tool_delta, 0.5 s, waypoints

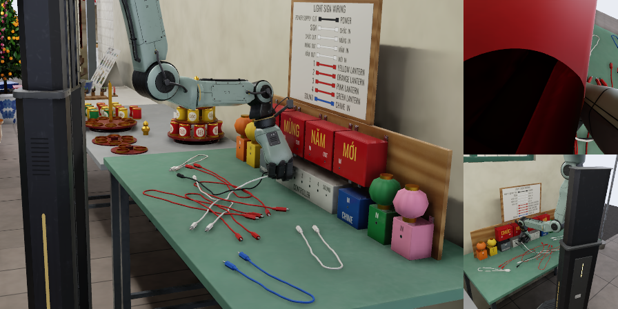R 156 507 1838, 6 89 45, 34 41 -85, 0, tips 22 43 129, 25 65 132, 8 54 76, -13 52 67. Base. Camera 546, 0 23 97, 100 -2 0

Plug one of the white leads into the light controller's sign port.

R514497500499500500501t503521487i504479485m500500500r500500500 B500500500
